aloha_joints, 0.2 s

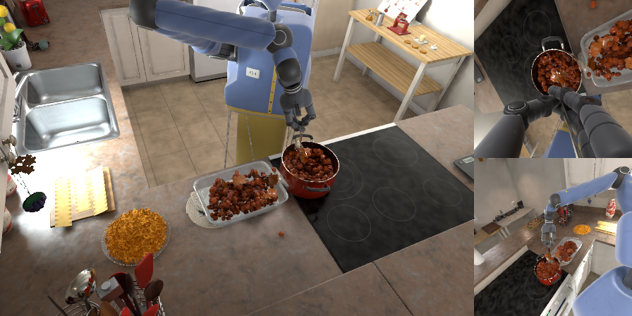R joints 125 16 -95 111 -56 40 -78, 542 199 328, -19 32 -93, 12 -93 -35, 0, tips 0 2 173, 15 0 177, -15 4 178. Torso joints 676. Base. Camera 1519 129 1093, -69 -12 -71, -21 98 4
[2.181, 0.279, -1.658, 1.935, -0.982, 0.689, -1.357, 0.00, 0.000, 0.002, 0.173, 0.015, 0.000, 0.177, -0.015, 0.004, 0.178, 0.676, 0.000, 0.000, 0.000]

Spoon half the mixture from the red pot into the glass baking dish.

[2.205, 0.216, -1.682, 1.908, -1.010, 0.681, -1.374, 0.00, 0.000, 0.020, 0.162, 0.015, -0.016, 0.168, -0.015, -0.013, 0.168, 0.676, 0.000, 0.000, 0.001]
